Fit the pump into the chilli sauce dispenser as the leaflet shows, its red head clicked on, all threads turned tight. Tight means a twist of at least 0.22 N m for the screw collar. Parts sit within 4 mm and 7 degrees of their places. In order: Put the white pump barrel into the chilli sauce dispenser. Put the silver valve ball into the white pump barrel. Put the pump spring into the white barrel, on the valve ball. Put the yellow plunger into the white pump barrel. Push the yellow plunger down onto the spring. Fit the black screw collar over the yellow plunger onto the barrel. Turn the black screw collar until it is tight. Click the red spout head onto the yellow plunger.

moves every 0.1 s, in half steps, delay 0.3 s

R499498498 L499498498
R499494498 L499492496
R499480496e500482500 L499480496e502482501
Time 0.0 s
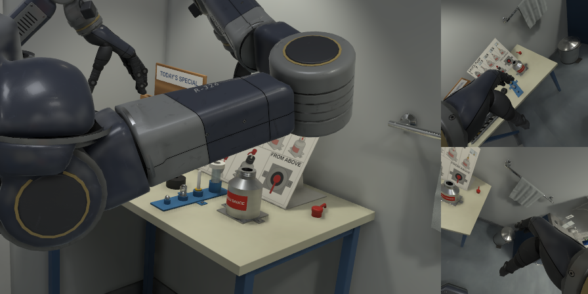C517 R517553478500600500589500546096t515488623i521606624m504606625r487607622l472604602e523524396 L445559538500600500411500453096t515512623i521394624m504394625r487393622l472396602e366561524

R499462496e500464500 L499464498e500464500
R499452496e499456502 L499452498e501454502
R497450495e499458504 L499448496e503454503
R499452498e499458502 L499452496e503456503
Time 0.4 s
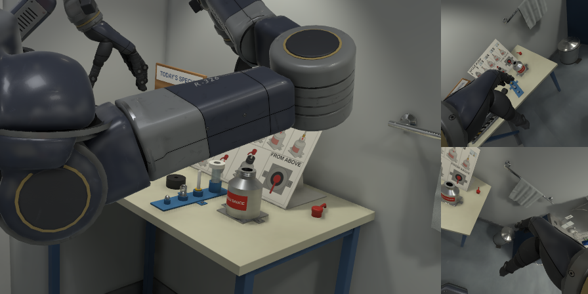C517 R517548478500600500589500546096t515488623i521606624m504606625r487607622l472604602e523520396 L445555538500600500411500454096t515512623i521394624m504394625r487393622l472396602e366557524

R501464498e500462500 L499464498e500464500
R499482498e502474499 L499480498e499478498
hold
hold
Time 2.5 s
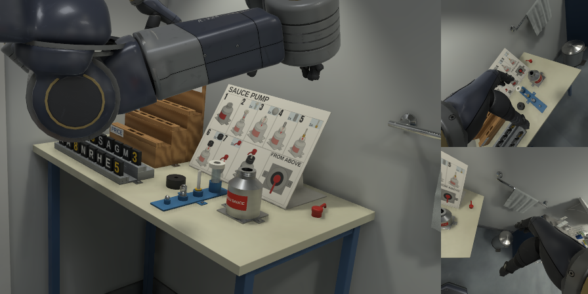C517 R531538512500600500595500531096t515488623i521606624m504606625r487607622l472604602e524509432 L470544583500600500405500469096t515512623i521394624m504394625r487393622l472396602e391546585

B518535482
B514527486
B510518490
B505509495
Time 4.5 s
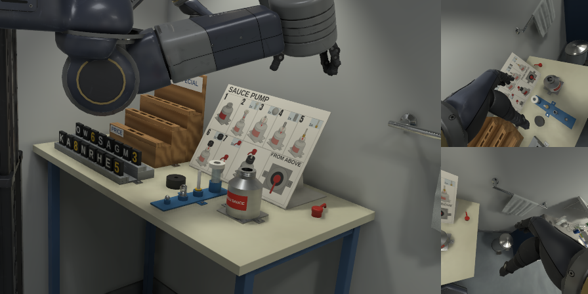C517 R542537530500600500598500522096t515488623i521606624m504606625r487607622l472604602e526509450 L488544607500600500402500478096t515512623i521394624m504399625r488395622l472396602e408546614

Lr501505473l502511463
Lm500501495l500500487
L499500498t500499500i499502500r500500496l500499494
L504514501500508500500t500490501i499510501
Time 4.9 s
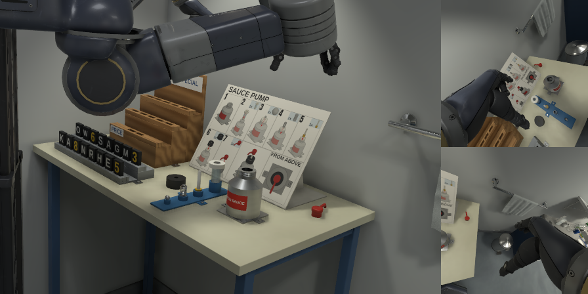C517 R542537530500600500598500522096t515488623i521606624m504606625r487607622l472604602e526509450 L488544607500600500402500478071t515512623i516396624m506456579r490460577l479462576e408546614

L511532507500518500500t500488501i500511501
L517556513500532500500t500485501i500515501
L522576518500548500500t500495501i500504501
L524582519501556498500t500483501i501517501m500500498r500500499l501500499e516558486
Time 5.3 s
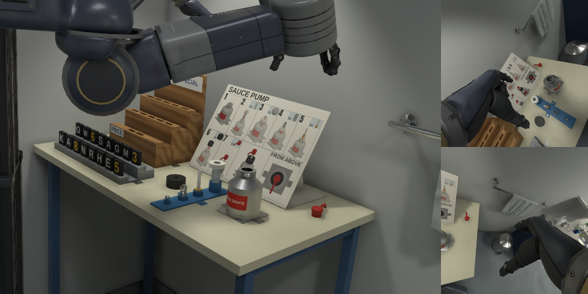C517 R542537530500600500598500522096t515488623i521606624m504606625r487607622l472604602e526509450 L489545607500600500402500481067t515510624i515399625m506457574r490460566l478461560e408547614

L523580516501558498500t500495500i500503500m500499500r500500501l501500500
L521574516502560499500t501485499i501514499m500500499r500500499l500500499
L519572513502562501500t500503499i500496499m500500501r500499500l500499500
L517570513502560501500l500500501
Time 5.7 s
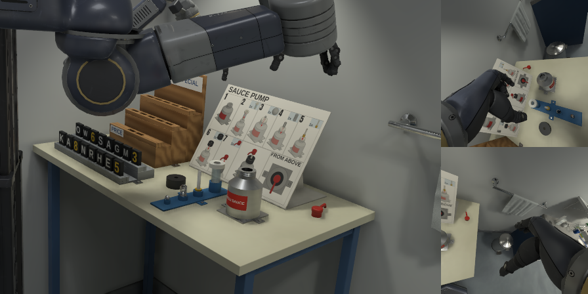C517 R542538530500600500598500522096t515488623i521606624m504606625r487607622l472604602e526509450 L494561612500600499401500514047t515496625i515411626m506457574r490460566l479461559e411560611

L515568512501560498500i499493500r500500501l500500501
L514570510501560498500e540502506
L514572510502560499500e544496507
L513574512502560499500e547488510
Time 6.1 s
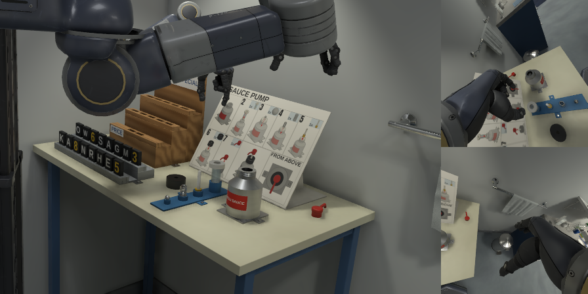C517 R542537530500600500598500522096t515488623i521606624m504606625r487607622l472604602e526509449 L498578615499600500417500556038t515490624i516417625m506457574r490459565l479461559e419567610

L514576510500560500500e546478512
L512580509502558499500e551484509
L509586506502554499500e556498500
L505572503500542500500e549502496
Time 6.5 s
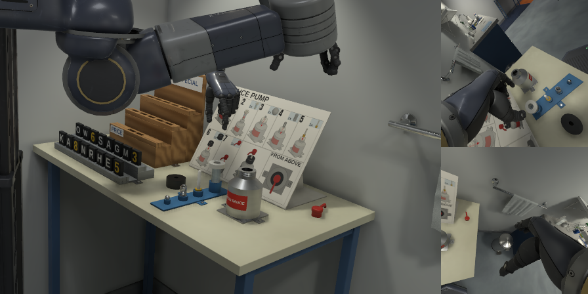C517 R542537530500600500598500522096t515488623i521606624m504606625r487607622l472604602e526509449 L502597619500600499457500590042t515493624i515414625m506457574r490460566l478461560e430565612

L502550501501528498500e532502496
L498532499502514499500
L499518498
L499506498
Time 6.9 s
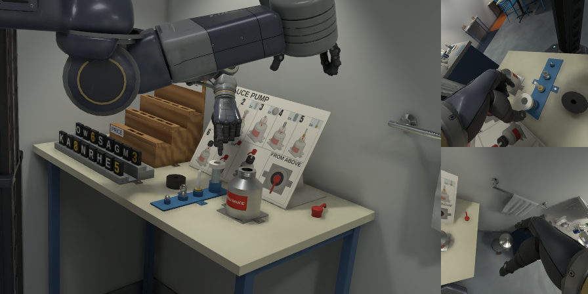C517 R542538530500600500598500522096t515488623i521606624m504606625r487607622l472604602e526509449 L504613620499600499489501599042t515493624i515414625m506457574r490460566l478461560e439565612

L499500498
hold
hold
hold
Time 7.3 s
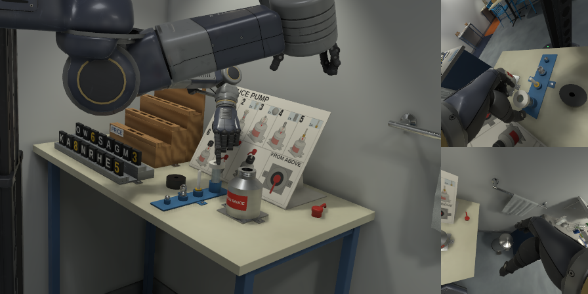C517 R542537530500600500598500522096t515488623i521606624m504606625r487607622l472604602e526509449 L504618620500600500495500600042t515493624i515414625m506457574r490460566l478461560e441566612

hold
L497496495
hold
L497496497
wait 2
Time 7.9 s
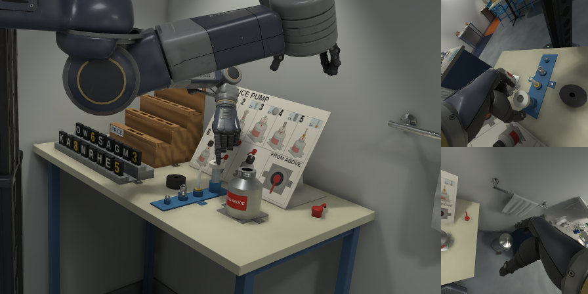C517 R542537530500600500598500522096t515488623i521606624m504606625r487607622l472604602e526509449 L504618620500600500495500600042t515493624i515414625m506457574r490460566l478461560e440566612

L499506498t500497500i500501500
L499516498t500494500i500505500
L499520498t500494500
L499518498t500495500i500505500
L499512496t500497500i500505500
L499508496t500497500i500505500
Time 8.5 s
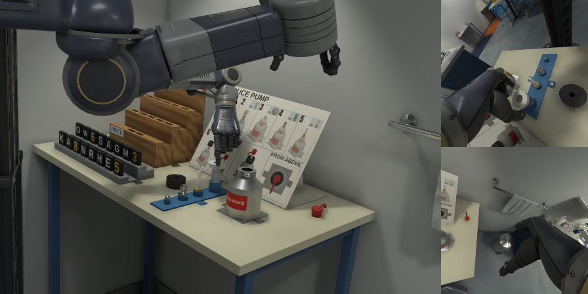C517 R542537530500600500598500522096t515488623i521606624m504606625r487607622l472604602e526509449 L504620620500600500495500600038t515489624i515416625m506457574r490460566l478461560e440567611

L499504498t500497500i500505500
Lt500496500i500505500
Lt500496500i500505500
Lt500496500i500506500
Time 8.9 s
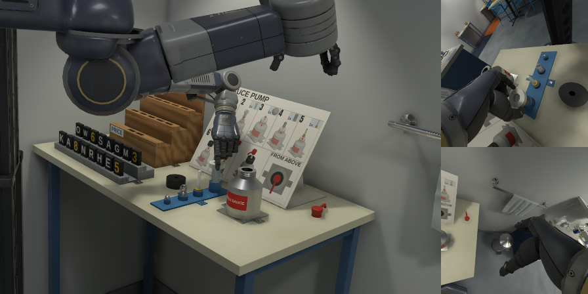C517 R542537530500600500598500522096t515488623i521606624m504606625r487607622l472604602e526509449 L504623620500600500495500600030t515485624i515422626m506457574r490460566l478461560e441568611

Li500504499
Lt500490499i501510498m500500498r500500498l501500498
Lt501484497i502516496m500500497r500500497
Lt501482496i502516496l501499497
L497494497t501481496i502518496m500500497r500500497
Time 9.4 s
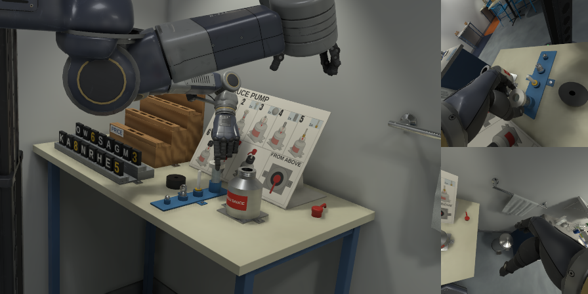C517 R542537530500600500598500522096t515488623i521606624m504606625r487607622l472604602e526509449 L504623620500600500495500600027t515483625i515426626m506457574r490460566l478461560e441568611

L497478497t501482496m500500497r500500497l501500497
L499460498m500500497l500500498
L502446494m500500497r500500497l500500498
L504438486m500500497l500500498e499474512
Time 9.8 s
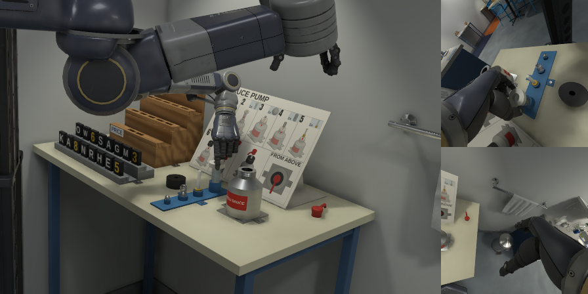C517 R542537530500600500598500522096t515488623i521606624m504606625r487607622l472604602e526509449 L504623620500600500495500600024t515481624i515427625m506457571r490460563l479460557e441568611

L512428470e499460518
L523422450m501500497r500499497l500499498e505450520
L533424436e513454514
L537432429e523468506
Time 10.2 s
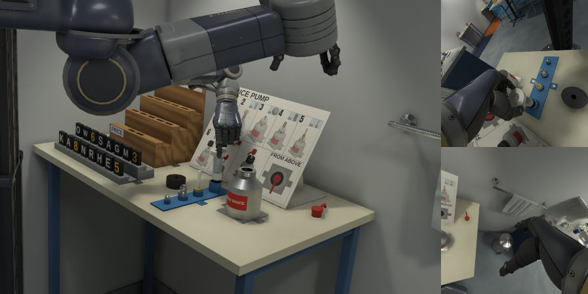C517 R542537530500600500598500522096t515488623i521606624m504606625r487607622l472604602e526509449 L505612619500600500495500600024t515481624i515427625m506457567r490460560l479460554e440564613

L538440425m500499498r500499499l500499498e531480502
R499500498 L539448423e537484499
L541460422e541490494
L538474425m500499500r499499499e539496492
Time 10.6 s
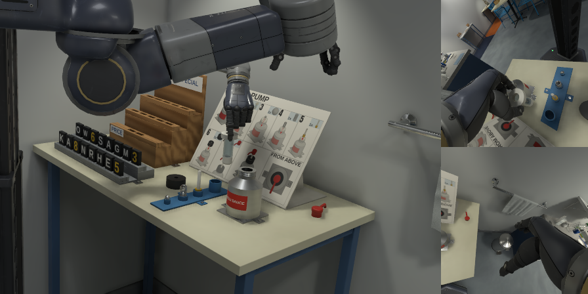C517 R542537530500600500598500522096t515488623i521606624m504606625r487607622l472604602e526509449 L513594605500600501495499600024t515481624i515427625m507457564r490459557l478459552e443554616

L526498447e531504492
L514516471e516508494
L504520486
L499514496499502498500
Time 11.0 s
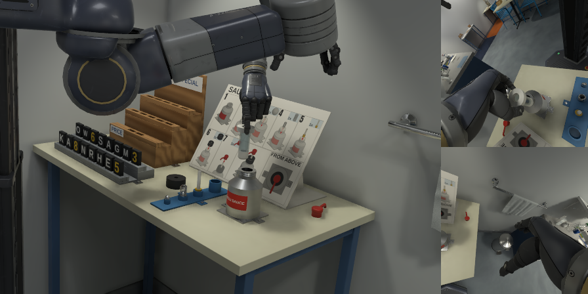C517 R542538530500600500598500522096t515488623i521606624m504606625r487607622l472604602e526509450 L522587589500600500495500600025t515481624i515427625m507455563r490458556l478459551e451553615

L499506498
L499502498
hold
hold
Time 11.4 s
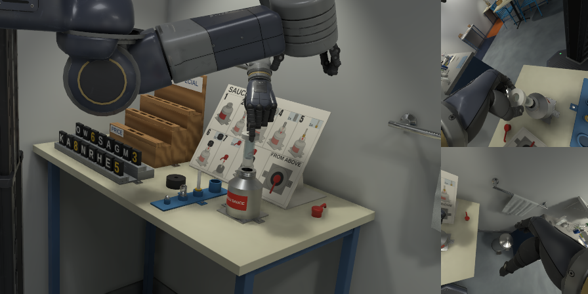C517 R542538530500600500598500522096t515488623i521606624m504606625r487607622l472604602e526509450 L523591587500600500496500600025t515481624i515427625m507455563r489458556l478459551e451555614

hold
hold
L498502499502500501500
L498506499
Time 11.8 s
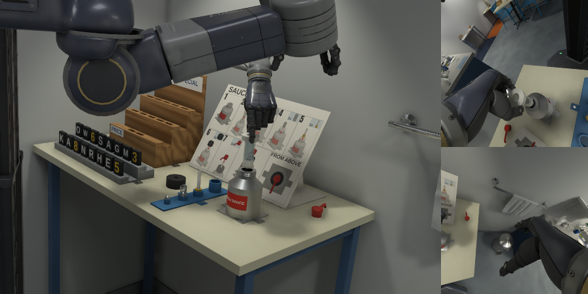C517 R542538530500600500598500522096t515488623i521606624m504606625r487607622l472604602e526509450 L523591586501600500496500600025t515481624i515427625m507455563r489458556l478459551e451555614

L499510498
L499514498
L499524498
L499532498
L497538497
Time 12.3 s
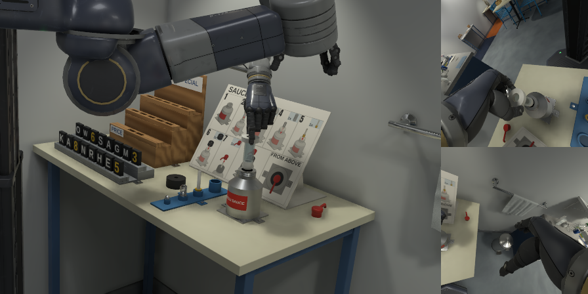C517 R542538530500600500598500522096t515488623i521606624m504606625r487607622l472604602e526509450 L523593587500600500496500600025t515481624i515427625m507455563r489458556l478459551e451555614

L497540497
L499540498e501512496
L499538498
L499534498
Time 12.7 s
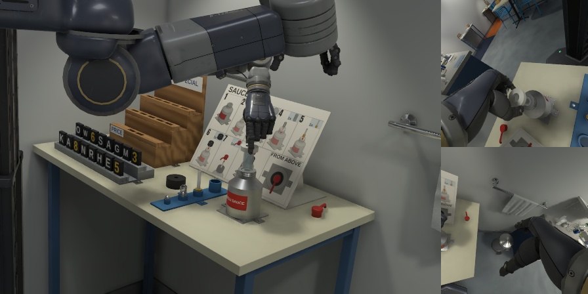C517 R542538530500600500598500522096t515488623i521606624m504606625r487607622l472604602e526509450 L523600587500600500496500600025t515481624i515427625m507455563r489458556l478459551e451559613

L499528498
L499518498
L499512498
hold
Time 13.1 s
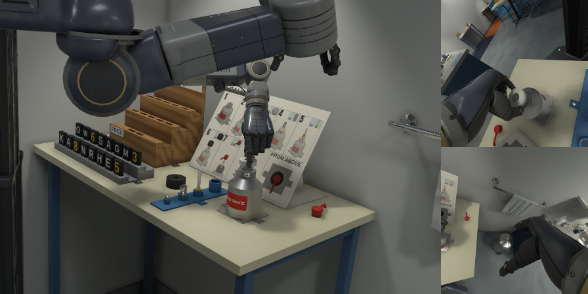C517 R542538530500600500598500522096t515488623i521606624m504606625r487607622l472604602e526509450 L523610587500600500496500600025t515481624i515427625m507455563r489458556l478459551e450563611

hold
Lt501487498i502513498r500499500
L499498498t500496499i500505499
Lt500501500i500499500r500501500
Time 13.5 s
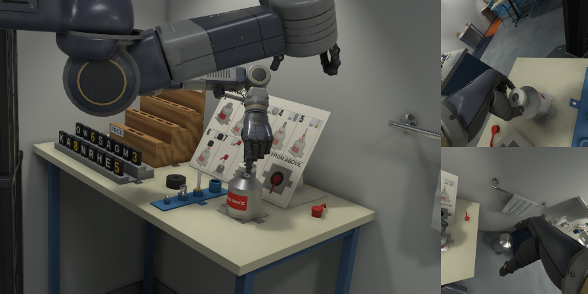C517 R542537530500600500598500522096t515488623i521606624m504606625r487607622l472604602e526509450 L523612587500600500496500600025t515481624i515427625m507455563r489458556l478459551e450564611

L497496497t500502500i500498500r500501500
L497480497t500503500i500497500
L492466498t500504500i500496500
L471474501t500507500i500493500m500501505r500500503l500501503
L444492502t500505500m500501506r500501504e450504508
L418510505m500500506r500501508l501502506e426512506
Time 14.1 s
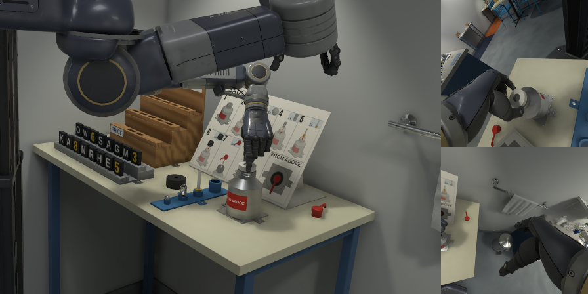C517 R542538530500600500598500522096t515488623i521606624m504606625r487607622l472604602e526509450 L523610587500600500496500600030t515484624i515424625m507455563r490458556l478459551e450564611

L403524506m499500506l501501503e410524497
L400532505m499501505e407530486
L401536505m500501504r500500502l500500502e409528478
L403542506499500502500r500500502l500500503e412526473
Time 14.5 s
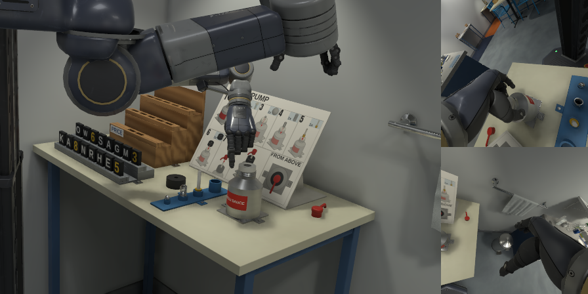C517 R542538530500600500598500522096t515488623i521606624m504606625r487607622l472604602e526509450 L507610588501600501496499600038t515489624i515417625m507456570r490460563l478461556e433566612

L406546504m500500501l500500502e415524468
L410548503l501500502e421520463
L420548504
L445542504
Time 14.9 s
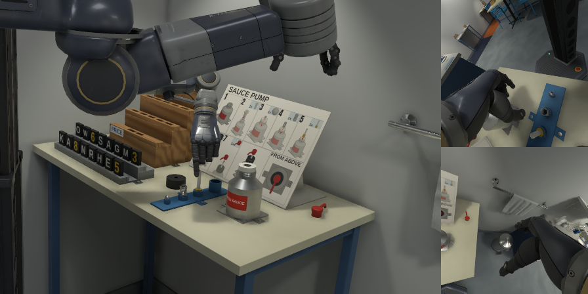C517 R542538530500600500598500522096t515488623i521606624m504606625r487607622l472604602e526509450 L488618589500600500495500600038t515490624i515417625m506457574r490460566l478461558e418571608

L469532500
L488522499
L496514499
hold
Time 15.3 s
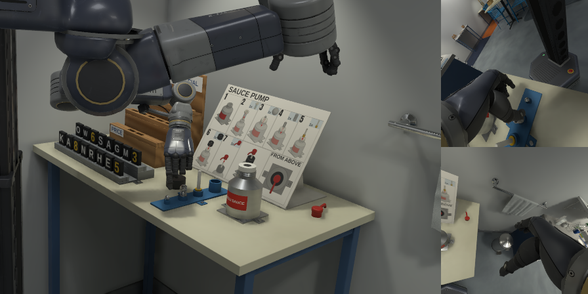C517 R541537530500600500598500522096t515488623i521606624m504606625r487607622l472604602e526509450 L473629590500600500496500600038t515490624i515417625m506457574r490459566l479461559e403575599

L499500498
hold
hold
L501504498t500495500i500505500
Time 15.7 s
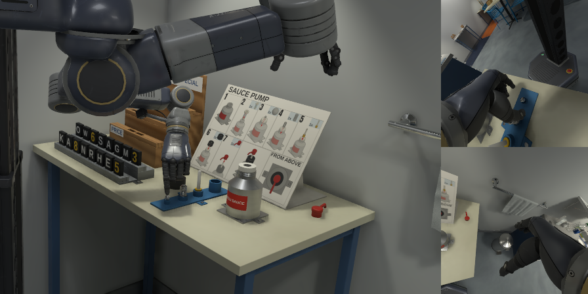C517 R542538530500600500598500522096t515488623i521606624m504606625r487607622l472604602e526509450 L472631590500600500496500600038t515490624i515417625m506457574r490459566l479461559e402576598

L501510498
L499510498t500495500i500505500
L498510499t500496500i500505500
L498510499500498500500t500496500i500505500
L499510498i500505500
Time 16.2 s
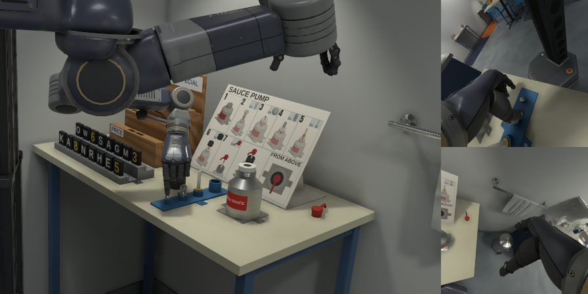C517 R542538530500600500598500522096t515488623i521606624m504606625r487607622l472604602e526509450 L472633590500600500496500600032t515486624i515421625m506457574r490459566l479461559e402577598

L499510498t500496500i500505500
L499510498t500496500i500505500
L499510498t500496500i500505500
L499508498t500496500i500505500
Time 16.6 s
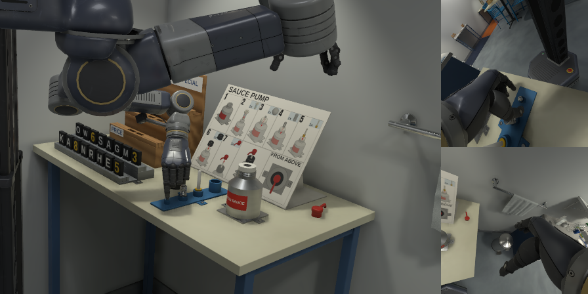C517 R542537530500600500598500522096t515488623i521606624m504606625r487607622l472604602e526509450 L472635590500600500495500600025t515482624i515426625m506457574r490459566l479461559e402578597

L499506498t500496500i500505500
L499506498t500496500i500505500
L499504498t500496500i500505500
L501502498t500496500i500505500
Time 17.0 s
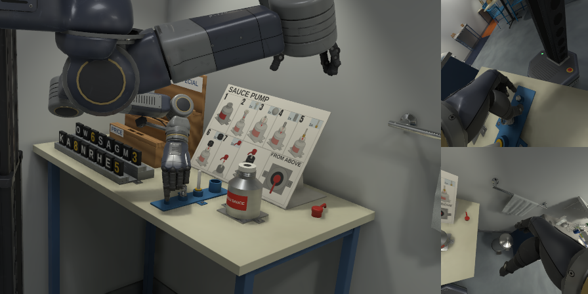C517 R542538530500600500598500522096t515488623i521606624m504606625r487607622l472604602e526509450 L472638590500600500495500600018t515477624i515432625m506457574r490459566l479461559e403579596

Lt500496500i500505500
Lt500496500i501505500
Lt500496500i501506500
Lt500496500i501506500
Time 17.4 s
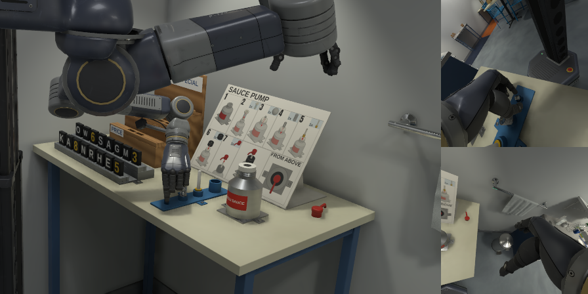C517 R542538530500600500598500522096t515488623i521606624m504606625r487607622l472604602e526509450 L472639590500600500495500600012t515474624i515437626m506457574r490459566l479461559e403579596

Lt500496500i500501500
Lt500496500
Lt500498499i501505498
Lt500495498i501511497m500500499r500500499l500500499
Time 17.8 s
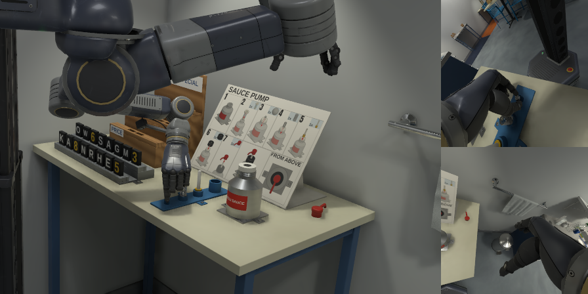C517 R542538530500600500598500522096t515488623i521606624m504606625r487607622l472604602e526509450 L473639590500600500495500600005t515469624i516442626m506457574r490459566l479461559e403579596

Lt501491497i502515495m500500497r500500497l500500497
Lt501489497i502515495
L500488500m500500497r500500497
L504466499i502513496m500500497r500500497l501499498e501486513
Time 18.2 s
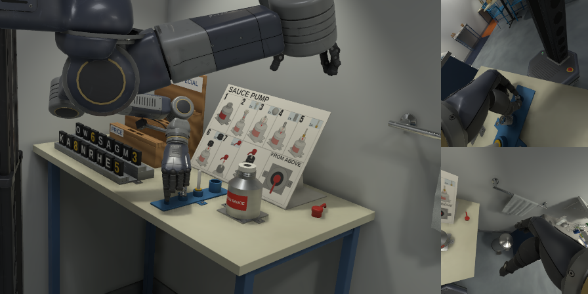C517 R542538530500600500598500522096t515488623i521606624m504606625r487607622l472604602e526509450 L473639590500600500495500600003t515468624i516442626m506457574r490459566l479461559e403579596

L522444495i502512496m500500497l501499498e515480522
L546430491m500500497r500500497l501499498e537480532
L565426490m500500497r500500497l500500498e558478540
L577430489e572478542
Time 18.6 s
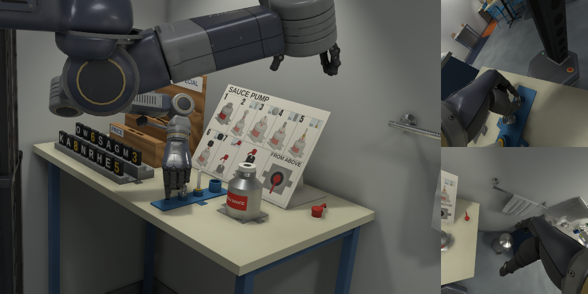C517 R542538530500600500598500522096t515488623i521606624m504606625r487607622l472604602e526509450 L473635590500600500495500600003t515468624i516445626m506456570r490460562l479460556e403578597

L583436491m500500497r500499497l500500498e579474539
L585440489501500498500e584472534
L588444488m500500497r500499498l500499498e588470527
L590450488e592468520
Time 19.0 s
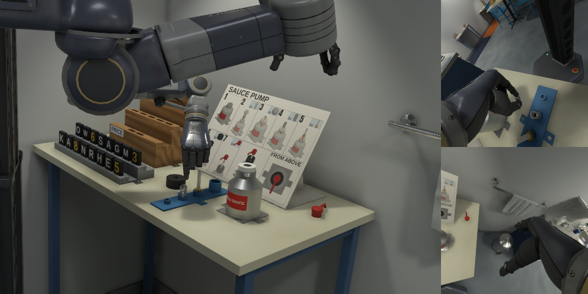C517 R542538530500600500598500522096t515488623i521606624m504606625r487607622l472604602e527509450 L487620589500600500495500600003t515468624i516445626m506456567r490460559l479460553e415573606

L590460488e594468510
L590470488m500499499r500499499l500499499e593472501
L573488490e576482495
L545510493e545494493
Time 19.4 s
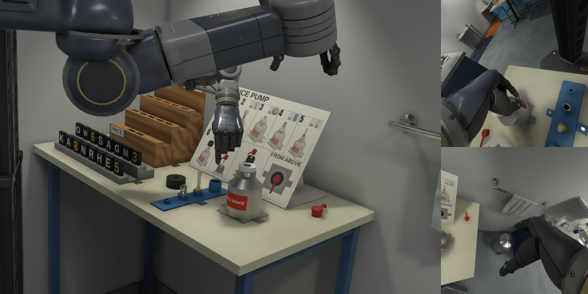C517 R542537530500600500598500522096t515488623i521606624m504606625r487607622l472604602e526509450 L507608588500600500495500600003t515468624i516445626m506456564r490459557l478459551e434566612

L519518497
L504516499
L499510498
hold
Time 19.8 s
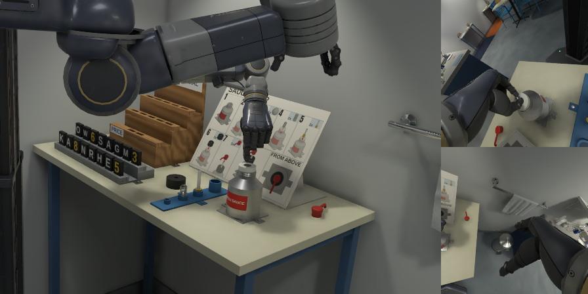C517 R542538530500600500598500522096t515488623i521606624m504606625r487607622l472604602e526509450 L524606586500600500495500600003t515468624i516445626m506455563r490458556l478458551e450562612

hold
hold
Lt501494498i501506498
L496496499t501500500i500501500
